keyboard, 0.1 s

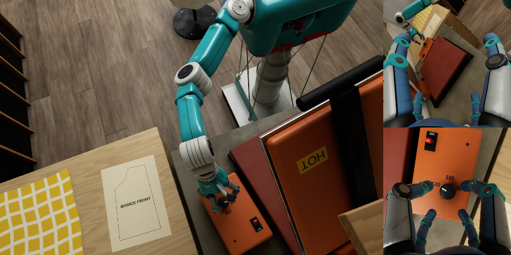R -1 812 120, 25 90 -35, -96 28 6, 58, tips 0 -36 123, 35 0 123, 0 35 123, -35 0 123. L 523 591 507, -82 52 -23, -20 12 97, 126, tips 0 73 123, 73 0 123, 0 -73 123, -73 0 123. Camera 1838, -10 92 39, 99 11 0

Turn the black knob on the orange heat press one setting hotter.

R> d1 f7 s2 i1 x11 thumb 0 5 -2 index -8 0 -2 middle 0 -8 -2 ring 8 0 -2
